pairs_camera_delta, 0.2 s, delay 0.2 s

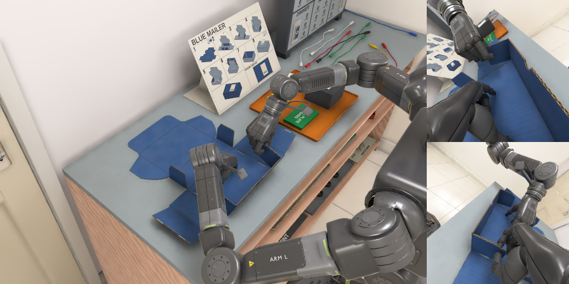R 158 32 1263, -1 72 69, -67 51 -54, 0, tips 18 38 105, 20 52 107, 6 44 63, -10 42 57, -22 42 51. L 42 125 1223, -1 72 70, -49 60 -63, 68, tips 15 9 123, 14 -103 124, 6 -44 75, -10 -40 66, -22 -39 60. Base. Camera 952, 0 -72 -69

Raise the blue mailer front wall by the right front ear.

R: position x=-15 y=+6 z=+24 rotation rx=+0.3 ry=+0.1 rz=+0.0 thumb thumb_x=+1 thumb_y=+11 thumb_z=-6 index index_x=+1 index_y=-10 index_z=-7 middle middle_x=+0 middle_y=+0 middle_z=-1 ring ring_x=-1 ring_y=+1 ring_z=-1 little little_x=+1 little_y=-1 little_z=+0 | L: position x=-1 y=+11 z=+5 rotation rx=-2.1 ry=-0.3 rz=+0.5 grip=-15 thumb thumb_x=+0 thumb_y=-1 thumb_z=+0 index index_x=+3 index_y=+12 index_z=+3 middle middle_x=+0 middle_y=+0 middle_z=+0 ring ring_x=+0 ring_y=+0 ring_z=+0 little little_x=+0 little_y=+0 little_z=+0 | base forward=+0 left=+0 turn_left=+0.0
